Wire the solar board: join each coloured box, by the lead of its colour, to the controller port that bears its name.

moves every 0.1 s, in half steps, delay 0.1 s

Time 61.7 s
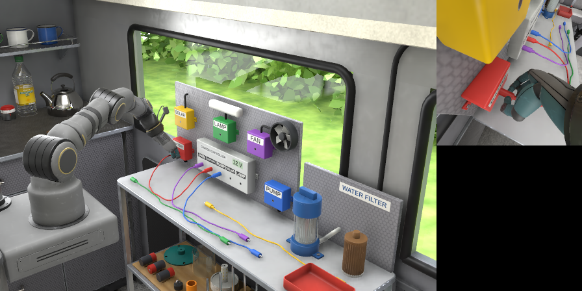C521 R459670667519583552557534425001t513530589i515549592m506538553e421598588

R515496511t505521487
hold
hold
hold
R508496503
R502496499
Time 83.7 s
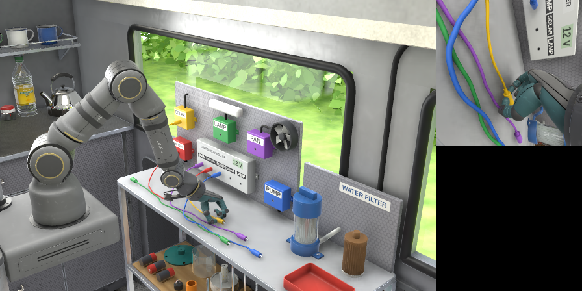C521 R500682568534588468569499572005t514526591i515550592m506537562e444568541

Rt501509495i502491494m500500497
Rt502513493i503487491
hold
Rt501515493i503486492m500500497
Rt500511495i502489494
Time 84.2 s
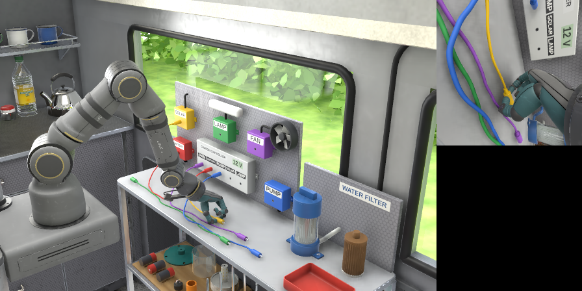C521 R500682568534588468569499572003t515527590i515549591m506537559e444568541

Rt500506498i501493497m500500497
R499498498m500500497
R496486500
R494472500498496501500m500500498
R493460503499484503500
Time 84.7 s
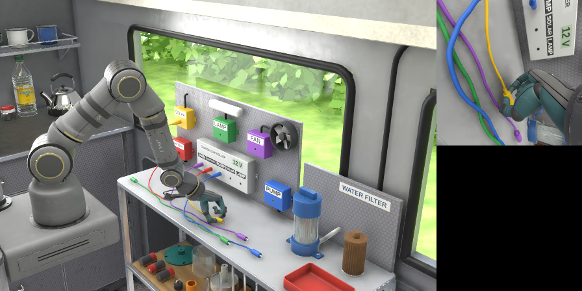C521 R499681568534588468569499572003t515527590i515548592m506537555e444568541

R491456505498468505500
R493460509498450507500t501507497m500501499
R494466511497438510500i502492496
R495474510495430510500t501508496i502491495
R495476510495428510500t501510495i502490494
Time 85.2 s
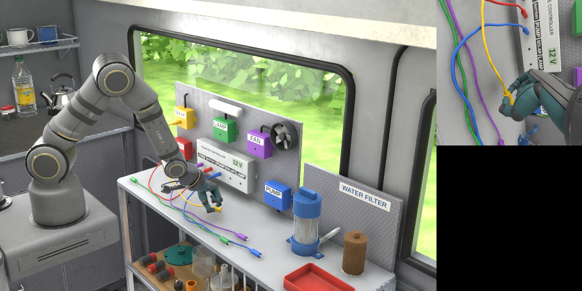C521 R497673570539589477545503589004t515527590i516548592m506538553e439562533

R497476514495428510500t501511494i501489493
R498474516495428508500t501513494i502487492
R500472522494426507500t502514493i501486491e526580372
R501472525494426507500
R498474535494426507500
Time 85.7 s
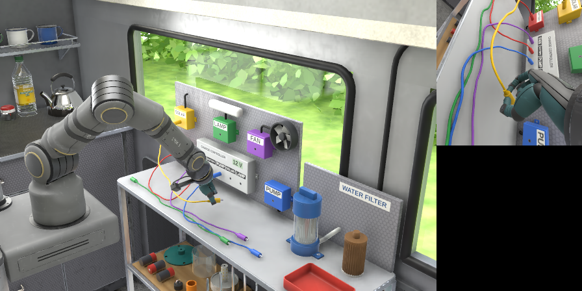C521 R496669574540591494493510599003t513528589i516548592m506538553e443570507

R498480544494428507500
R499488569493432505500
R504498595493440505500
R509508608495456504500
R515516606496472501500
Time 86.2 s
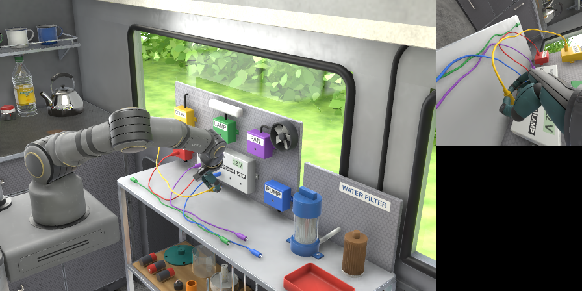C521 R496666588536593508446513583003t514528590i515548592m506538553e452586504

R518520585498484501500
R518518564
R514512537
hold
Rt502509496i502489493m500500499
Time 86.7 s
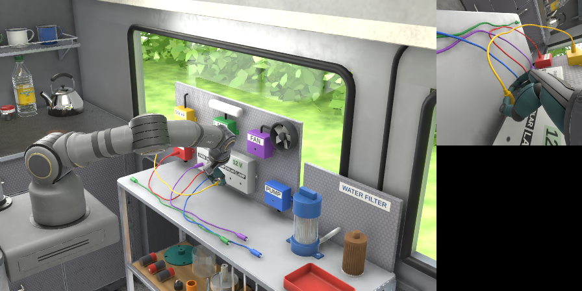C521 R500669603534593511438514577003t514528590i515548592m506538553e460595519

Rt502505498i501493496
hold
hold
hold
hold
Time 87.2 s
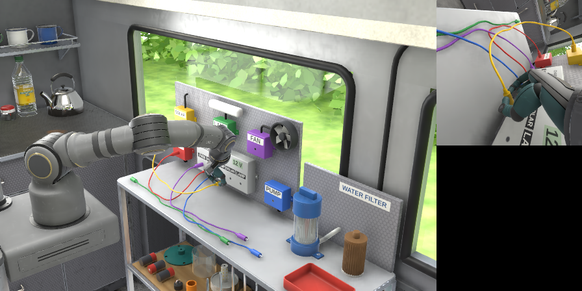C521 R500669604534593511438514577004t516526590i515548592m506538552e460595520

hold
hold
hold
R504496505502498499500
R509492512502496499500
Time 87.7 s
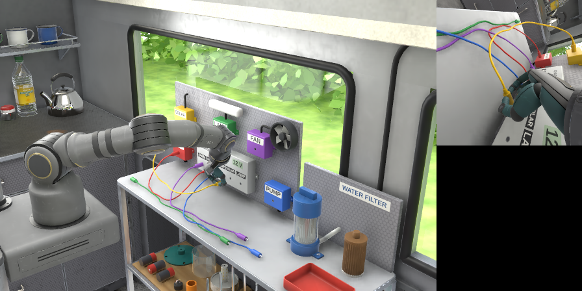C521 R500669604534593511438514577004t516526590i515548592m506538552e460595520

R513492516
R517492517
R517496515
R516498513
R515500511
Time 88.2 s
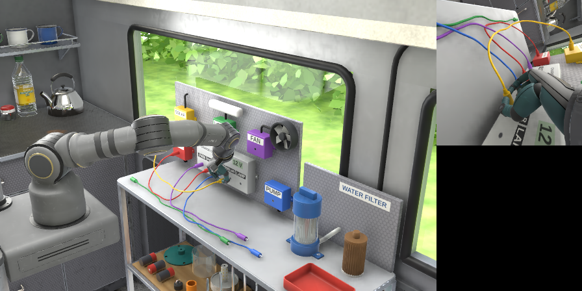C521 R503668607534593512437514576004t516526590i515548592m506538552e461596523

R512502508
R508502505
R505500502499500498500t500507498
Rt500509497i502491495
Rt500510496i502490494
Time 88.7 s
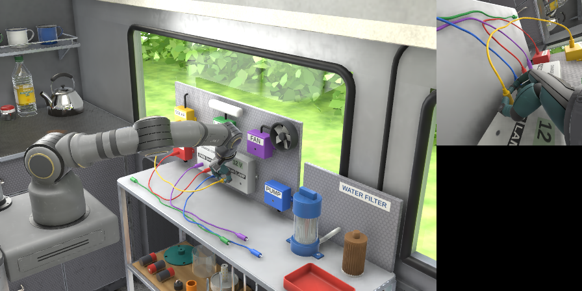C521 R504669608535593512437514576004t516526590i515548592m506538552e461598525

Rt500512495i502488493
Rt501513494i503487492
Rt501515493i503486490
hold
hold
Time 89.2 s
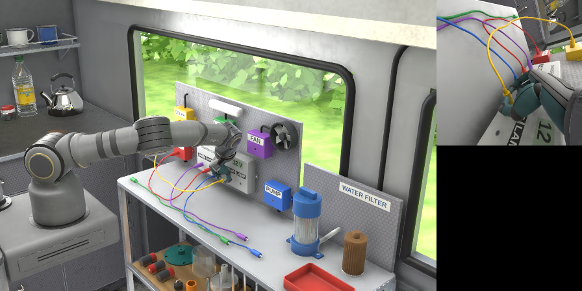C521 R504669608535593512437514576004t516527590i515548592m506538552e461598525

hold
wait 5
R506500500t501517491i504484488
R509502501t501519489i505482486
R511502502t501520489
R515500505
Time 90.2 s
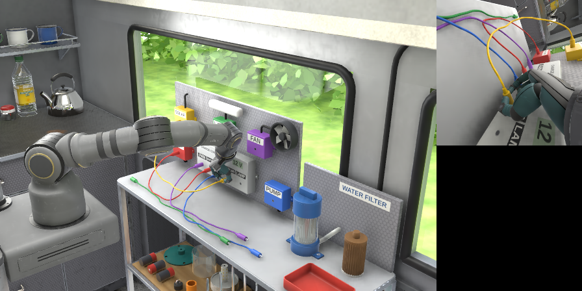C521 R504669608535593512437514576003t516527590i515548592m506538552e461598525

R517498506i505481485
R520498507
R521498509
R518498508
hold
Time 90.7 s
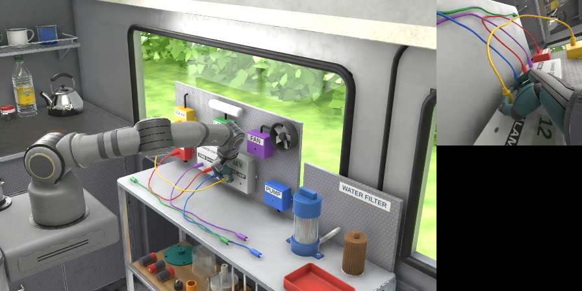C521 R506669609534593512436514576003t517528590i515548592m506538552e462599527

Ri504481486
R516496507
hold
hold
R510498503
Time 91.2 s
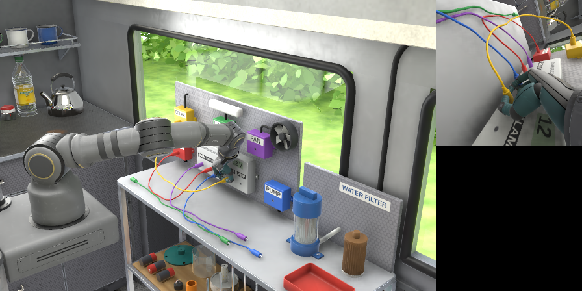C521 R506669609534593512436514576002t517528590i516548592m506538552e462600528

R504498499
R500498494
R497498493
R497498493
hold
